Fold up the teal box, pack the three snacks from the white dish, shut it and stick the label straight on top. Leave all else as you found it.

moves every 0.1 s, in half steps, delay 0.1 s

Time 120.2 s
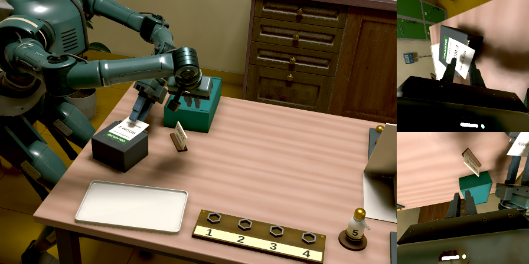C534 R507704584512585551403500523013e425667550 L466725590461571441539570560022e472699694

hold
hold
L497498494498500500479
L497492494
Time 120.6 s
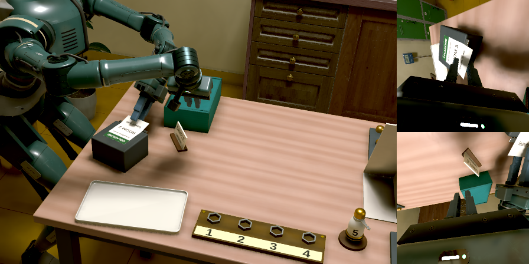C534 R507704583512585551403500523013e425667550 L466725590461571441539570559021e472698694

L497486496
L497486494
L497490496
hold
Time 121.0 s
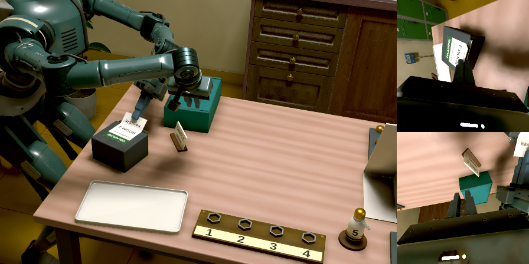C534 R506704583512585551403500523013e425667550 L465722589461571441539571559000e473697694

hold
L500498500
hold
hold
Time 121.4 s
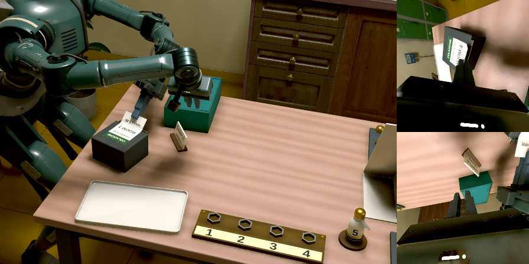C534 R507704583512585551403500523013e425667550 L465721589461571441539571559000e473697694

L500452500496500503500
L500408500491498506500
L503410504489492506500
L510436510491482504500
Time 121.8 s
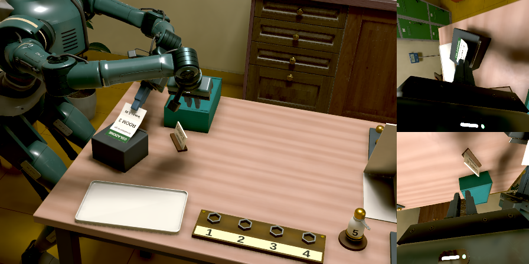C534 R506704583512585551403500523013e425667550 L465709589460567437536574556000e474692695

L523462522492466501500
L531484535494452499500
L536498540495446497500
L536504540495446497500
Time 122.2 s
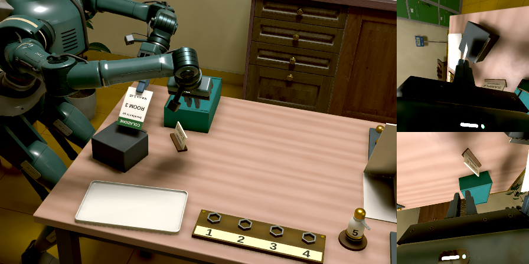C534 R507704583512585551403500523013e425667550 L472702596485562423517578560000e479689710

L536506542496444499500
L537506544496444499500
L537504544496444499500
R501500506 L537506546494444499500e500506522
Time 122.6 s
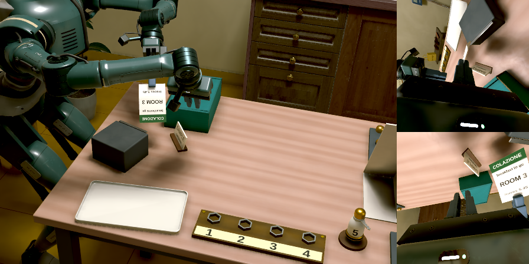C534 R507704583512585551403500523013e425667550 L479703606519559422492580559000e480686721

R503502538498500500500 L538504548493444497500e499516516
R504504573494498501500 L538504548496444499500
R505504589492498501500 L536504550496444499500
R505504589494498501500 L534506551495446497500
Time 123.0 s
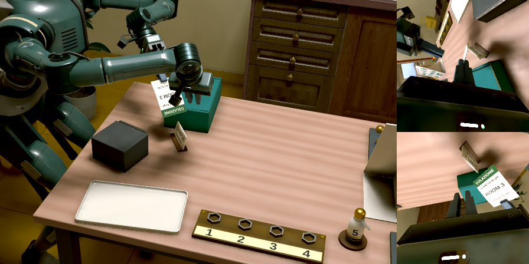C534 R507705597511587548402500522013e428665553 L488704617550556434471583547000e480689723

R506504582494498501500 L534506551495446497500
R504504573494498501500 L532506551496444499500
R503502557496498501500 L530506553496444499500
R504500540 L529506554495446497500e500472478
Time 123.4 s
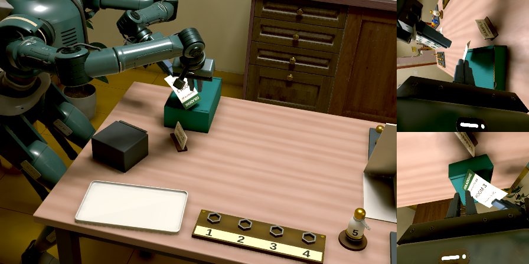C534 R508706611509589545402500521013e434663558 L494705626572553454457585531000e480690720

R502500520 L528504552495448497500e503448483
R499500506500500500500e501496504 L525502546498454498500e501450482
L513502528498472500500e499474486
Re500490500 Le499488494
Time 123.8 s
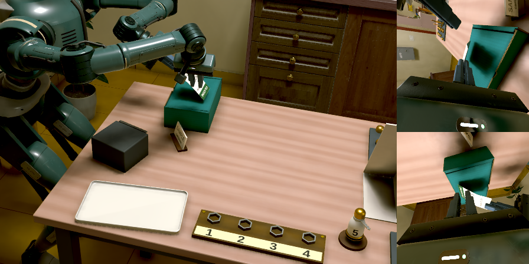C534 R508705615509589545402500521013e435662559 L500705637584550481451586511000e480681717

L500502502500498500500
hold
hold
hold
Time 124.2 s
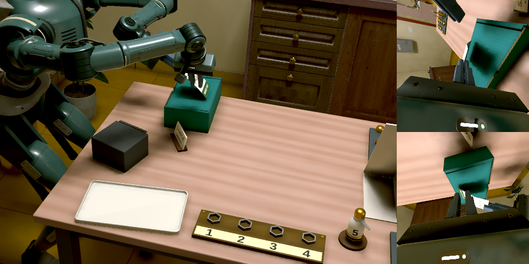C534 R508706615509589545402500520013e435662559 L500705637585550483451587510000e480681717

L494522499500500498500e499496496
R502504502498500500500 L487542498499500494500e498490490
R509520515494500501500 L485548499499500492500e497490486
R516536530490500502500 L488548500499500492500e497490486
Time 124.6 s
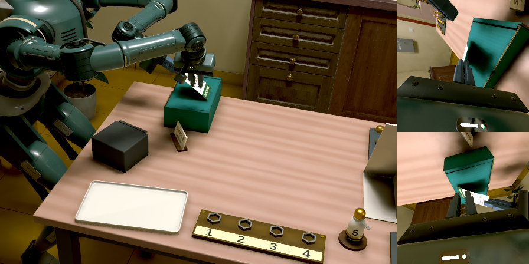C534 R509707616509589544402500521013e436663561 L498711637586547483453588509000e480679715

R518544539488498502500 L490546502499500494500e497490484
R518542541488500502500 L491538504499500496500e497490484
R517536548492500501500 L492530501499500496500e497490484
R516532550494500501500 L494524501499500496500e497494486
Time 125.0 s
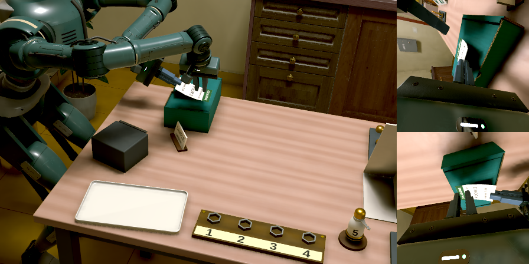C534 R513716626507593536402500520013e444663569 L496722638588543482458590508000e479677712

R514532544 L498512500
R511530539498500498500 L498504500
R506528523
R502524510
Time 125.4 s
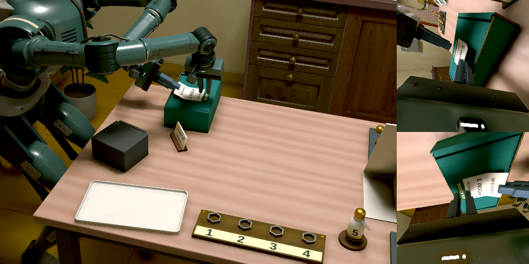C534 R515722634507594534402500520013e448666575 L495723638589542482459591508000e479677711

R500522500
R500520500
hold
hold
